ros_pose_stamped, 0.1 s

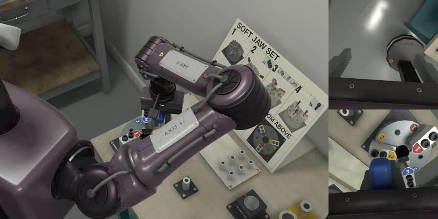R 417 -145 1049, 0 0 -100, -36 93 0, 19. L 495 346 1214, 0 0 -100, 0 -100 0, 110. Base. Camera -191 -500 1973, 55 31 -78, 51 -86 1
right_pose: {position: {x: 0.4168, y: -0.1448, z: 1.0486}, orientation: {x: -0.185, y: 0.983, z: 0.000, w: 0.001}}
right_gripper: {position: 0.0193}
left_pose: {position: {x: 0.4951, y: 0.3463, z: 1.2138}, orientation: {x: 1.000, y: 0.000, z: -0.001, w: 0.001}}
left_gripper: {position: 0.1100}
base: {forward: 0.0000, left: 0.0000, turn_left: 0.000}

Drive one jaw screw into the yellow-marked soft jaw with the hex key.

right_pose: {position: {x: 0.4173, y: -0.1449, z: 1.0489}, orientation: {x: -0.421, y: 0.907, z: 0.000, w: 0.000}}
right_gripper: {position: 0.0001}
left_pose: {position: {x: 0.4951, y: 0.3465, z: 1.2137}, orientation: {x: 1.000, y: 0.000, z: -0.001, w: 0.001}}
